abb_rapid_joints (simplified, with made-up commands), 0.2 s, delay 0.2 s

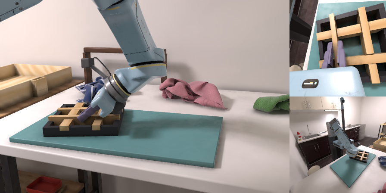R joints 51 59 33 89 -144 -90 -110, 504 -153 45, -26 75 -61, 95 32 -1, 11. Torso joints 499. Camera -95 -532 294, 90 33 -29, 34 -94 -3
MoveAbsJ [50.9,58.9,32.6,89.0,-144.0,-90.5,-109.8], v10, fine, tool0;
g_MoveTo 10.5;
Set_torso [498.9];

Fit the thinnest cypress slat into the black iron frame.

MoveAbsJ [50.7,59.4,32.4,88.9,-144.4,-89.9,-110.3], v20, fine, tool0;
g_MoveTo 0.0;
